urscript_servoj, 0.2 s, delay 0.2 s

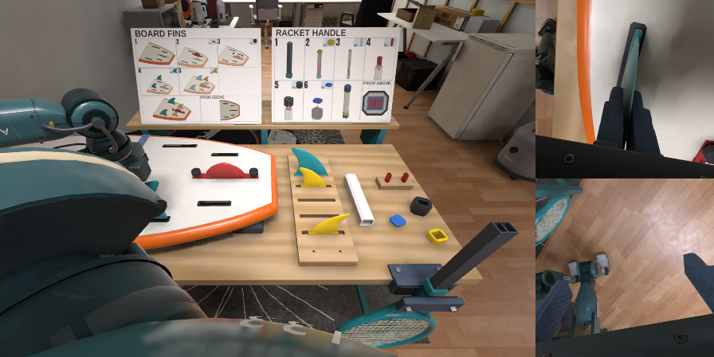R joints -21 124 28 90 122 -92 16, 424 -416 327, 0 0 -100, 0 -100 0, 110. L joints 76 127 -86 134 -89 79 -43, 179 470 127, 0 0 -100, 77 63 0, 5. Torso joints 373. Base. Head 39 43. Camera 94 52 506, 57 46 -68, 63 -78 0
servoj([-0.3632, 2.1685, 0.4832, 1.5786, 2.1257, -1.6112, 0.2711]) # right
rq_move(0) # right
servoj([1.3293, 2.2197, -1.5000, 2.3445, -1.5526, 1.3825, -0.7573]) # left
rq_move(243) # left
set_torso([0.373])
set_base([0.000, 0.000, 0.0000])
set_head([0.6823, 0.7508])

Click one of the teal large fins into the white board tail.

servoj([1.3213, 2.2133, -1.5263, 2.3420, -1.5733, 1.3564, -0.7526]) # left
rq_move(255) # left
set_base([0.000, 0.000, 0.0001])
